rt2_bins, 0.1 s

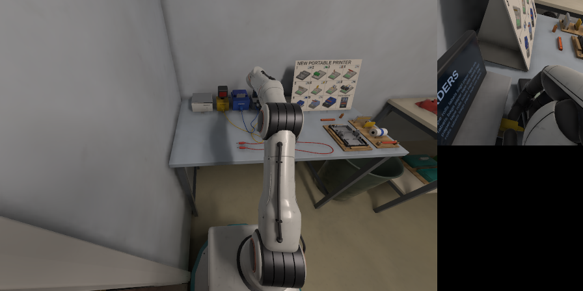R 841 -193 21, 38 5 -92, -9 -99 -9, 2, tips 22 51 153, 26 84 158, 9 64 89, -14 61 80, -32 60 72. Base. Camera 22 152 562, 68 -4 -73, -5 -100 0

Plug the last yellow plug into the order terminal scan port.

0 128 128 128 130 128 128 246 128 126 128 129 129 127 128 128 128 128 128 128 128 128 128 128 128 128
